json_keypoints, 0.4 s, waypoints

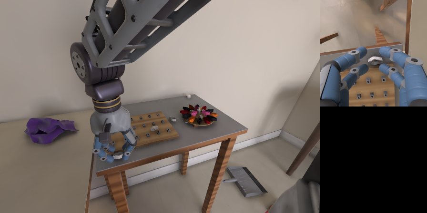R 625 187 50, 1 0 -100, 12 99 0, 21, tips 19 -19 147, 18 18 146, -18 18 146, -18 -18 147. Base. Head -19 28. Camera 327 160 344, 83 -29 -47, -33 -94 0
{"arm": {"points": [623.3, 186.7, 169.9, 622.7, 166.5, 49.8, 627.4, 207.3, 49.9], "thumb": [18.9, -18.8, 146.8], "index": [18.4, 18.4, 146.5], "middle": [-18.4, 18.0, 146.5], "ring": [-18.4, -18.0, 146.6]}, "base": [0.0, 0.0, 0.000], "head": [-0.334, 0.489]}

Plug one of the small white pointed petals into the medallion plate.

{"arm": {"points": [623.6, 186.5, 168.0, 622.5, 162.9, 47.9, 628.0, 210.9, 48.1], "thumb": [18.9, -23.8, 146.8], "index": [18.4, 23.4, 146.5], "middle": [-18.4, 24.0, 146.5], "ring": [-18.4, -24.0, 146.6]}}
